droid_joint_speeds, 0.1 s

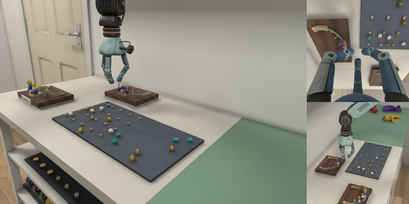R joints -19 44 78 -3 50 -130, 556 192 103, 1 0 -100, -87 50 -1, 23, tips 0 -20 146, 17 10 147, -17 10 146. Torso joints 286. Base. Camera 57 -414 303, 72 60 -35, 65 -76 4

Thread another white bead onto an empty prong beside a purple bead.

[-0.03, -0.30, 0.73, -0.03, -0.43, 1.31, 0.84, 0.000, 0.000, 0.000, 0.000, 0.000, 0.000, 0.000, 0.000, 0.000, 0.000, 0.000, 0.000, 0.00]
